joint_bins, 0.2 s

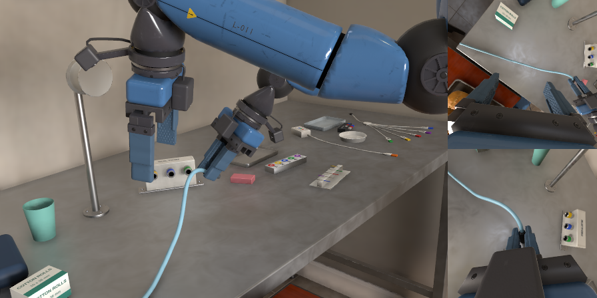R joints -7 1 89 8 -52 -45, 572 -132 103, 60 19 -78, 64 -69 34, 14. L joints -6 21 93 9 -103 -172, 586 125 229, 17 -18 -97, -3 -98 17, 94. Torso joints 832. Camera 370 717 434, 19 -93 -31, -98 -18 -6

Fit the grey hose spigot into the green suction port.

144 134 110 154 149 45 0 128 128 128 128 128 128 255 128
